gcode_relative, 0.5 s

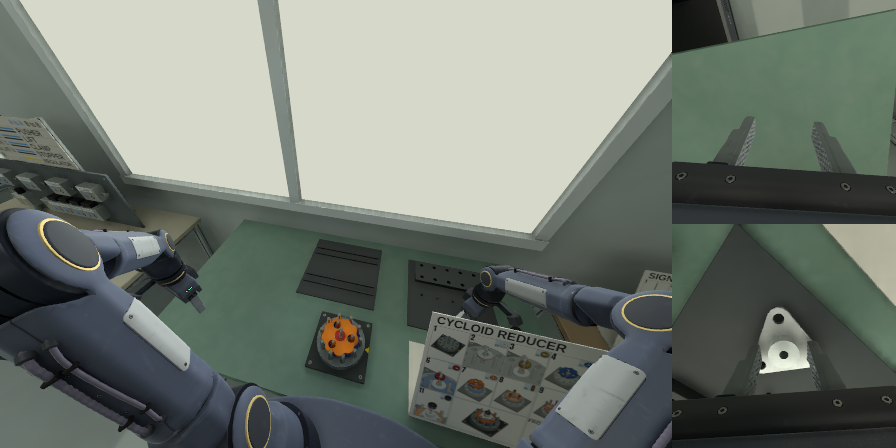R 520 -314 32, 0 0 -100, -72 70 0, 48. L 278 499 182, 0 0 -100, 26 97 0, 60. Base. Camera 55 22 763, 73 19 -65, 25 -97 0

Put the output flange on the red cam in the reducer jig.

T1 G91 G1 X-0.4 Y0.6 Z-0.4 A0.1 B0.2 C-0.1 S0.0
